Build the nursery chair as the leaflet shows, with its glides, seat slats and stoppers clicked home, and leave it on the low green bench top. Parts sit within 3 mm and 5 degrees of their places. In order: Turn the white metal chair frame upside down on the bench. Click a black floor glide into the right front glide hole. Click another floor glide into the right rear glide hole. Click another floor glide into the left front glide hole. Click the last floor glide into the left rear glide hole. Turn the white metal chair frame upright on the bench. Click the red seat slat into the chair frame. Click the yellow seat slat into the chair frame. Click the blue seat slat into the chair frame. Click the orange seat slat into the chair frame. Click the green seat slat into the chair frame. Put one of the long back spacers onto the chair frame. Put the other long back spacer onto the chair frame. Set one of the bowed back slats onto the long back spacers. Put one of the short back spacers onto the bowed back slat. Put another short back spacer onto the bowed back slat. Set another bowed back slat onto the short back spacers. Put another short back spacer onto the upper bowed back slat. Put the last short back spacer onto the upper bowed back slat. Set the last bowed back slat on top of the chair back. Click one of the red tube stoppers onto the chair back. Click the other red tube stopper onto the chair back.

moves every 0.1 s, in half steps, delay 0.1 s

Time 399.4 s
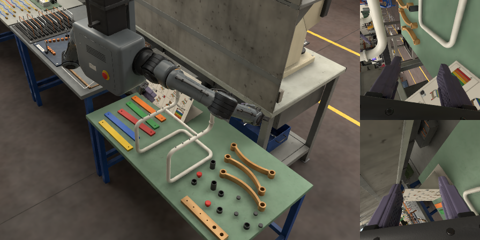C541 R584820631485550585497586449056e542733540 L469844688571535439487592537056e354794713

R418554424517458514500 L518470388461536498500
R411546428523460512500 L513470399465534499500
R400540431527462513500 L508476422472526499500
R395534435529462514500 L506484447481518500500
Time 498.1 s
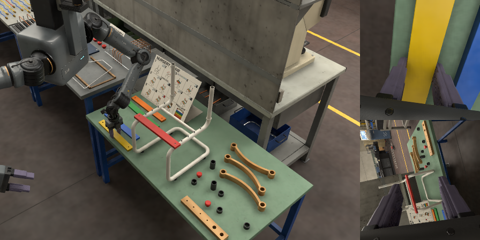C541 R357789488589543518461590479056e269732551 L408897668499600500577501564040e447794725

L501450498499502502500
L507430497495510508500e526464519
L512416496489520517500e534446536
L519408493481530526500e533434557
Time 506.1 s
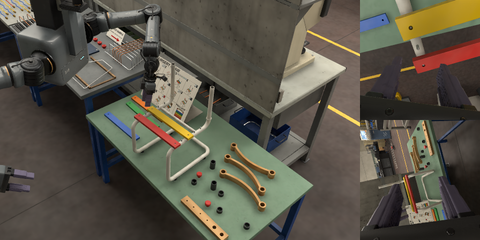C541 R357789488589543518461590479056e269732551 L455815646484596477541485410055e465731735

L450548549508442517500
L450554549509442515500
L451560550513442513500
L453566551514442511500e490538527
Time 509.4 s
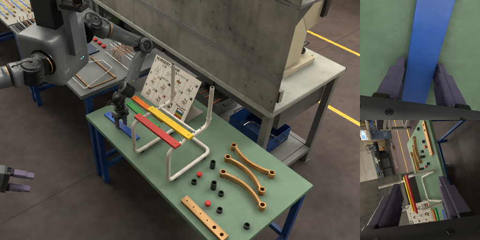C541 R357790488589543518461590479056e269732551 L415897689500600500574500567040e449784744

hold
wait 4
L500476500
L499450494500502500500
L498434473496514500500e520472494
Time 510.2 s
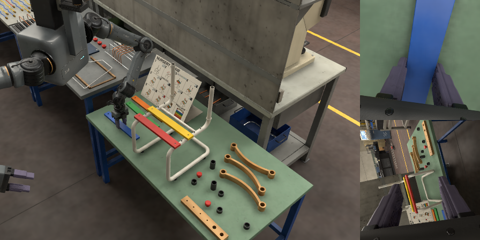C541 R357789488589543518461590479056e269732551 L415893689500600500574500567040e450782745

L496428447490528501500e527470477
L492426424486540500500e528474463
L489428410483548501500e529478452
L488428404481552500500e527476446
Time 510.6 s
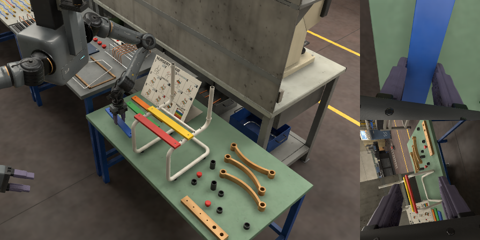C541 R357790488589543518461590479056e269732551 L414877676499600491588505547040e456776737

L486428408481554500500e527470444
L485426416482556498500
L484428428484556495500
L483430441485556493500
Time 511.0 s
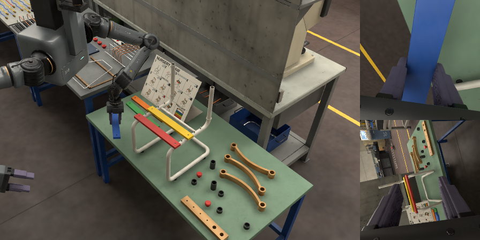C541 R357789488589543518461590479056e269732551 L411861657494598479600508506040e461769725

L482434450488556492500
L485438460490556489500e516456453
L487440468491556487500e514454457
L491444477494558487500e512454463
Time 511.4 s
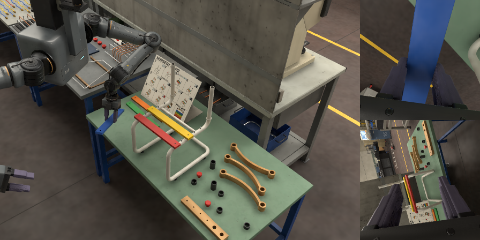C541 R357789488589543518461590479056e269732551 L407847646490596474593499462040e464760715

L493450486495556485500e508456465
L498454492496556483500e508452469
L502458497499556483500e503452469
L509460501502556482500e501452472
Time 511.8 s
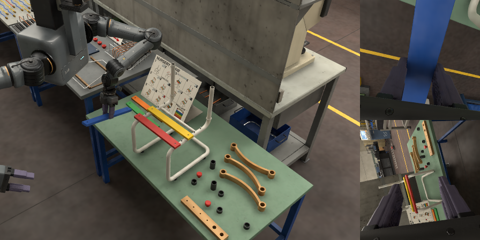C541 R357790488589543518461590479056e269732551 L406836644491596475567488426040e466750707

L516464505504554479500e501450472
L522468510507554478500e502448475
L530470512509554479500e498444477
L541472514511552479500e492422478
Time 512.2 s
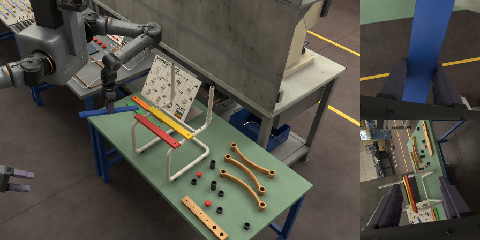C541 R357790488589543518461590479056e269732551 L410828645497598482528483405040e466738702

L551472516513552475500e492418483
L563472517518552476500e485418483
L573470516520548477500e482416491
L587468516523546479500e483428501
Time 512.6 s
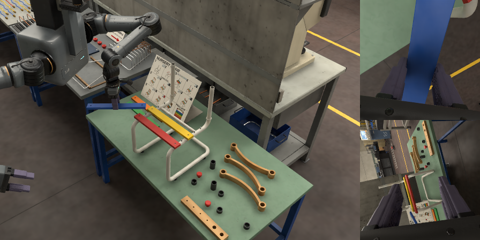C541 R357790488589543518461590479056e269732551 L422822649509599492486494401040e463719699

L598466513525542480500e481430504
L603466509524536485500e478432505
L606468506522530488500e483450508
L609470501519524493500e490470512
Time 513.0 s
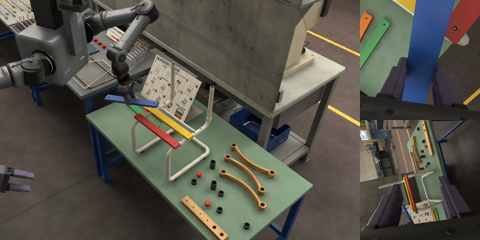C541 R357789488589543518461590479056e269732551 L444815651522597506457515411040e459706701

L609472497517520499500e494482513
L611478493513516501500e499492509
L612482492509514504500e500496504
L613490487505514508500
